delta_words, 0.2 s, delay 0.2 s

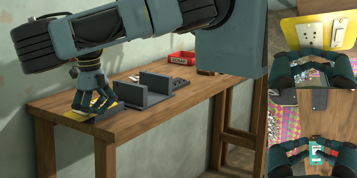R 265 290 1482, 0 100 0, -79 0 62, 14, tips 19 -15 109, 19 15 109, -19 15 109, -19 -15 110. L -99 408 1028, 12 99 -2, 72 -7 69, 0, tips 19 5 109, 19 -7 109, -19 -4 108, -19 6 107. Base. Camera 434, 0 31 95, 100 0 0

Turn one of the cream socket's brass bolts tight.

R away 1 tipaway 0 close 1t500500500i500500500m500500500r500500500 L left 2 down 1 near 2 cw 16 tipleft 1t500489490i500518484m500515486r500485486 B500500500
